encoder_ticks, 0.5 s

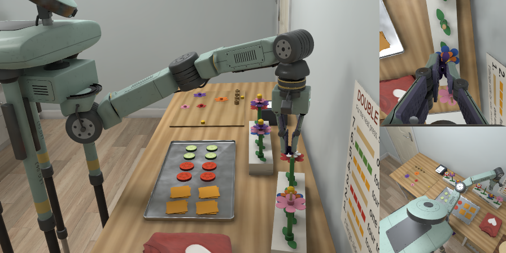R joints -27 113 87 52 73 106 61, 855 -18 1038, 0 0 -100, 100 0 0, 10. Torso joints 616. Base. Camera 971 -900 1479, -37 84 -40, 93 37 -7
1745,3330,3037,2644,2884,3256,2745,10,616,0,0,2048

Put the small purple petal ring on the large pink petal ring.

1864,3307,3061,2594,2901,3238,2699,9,616,0,0,2048
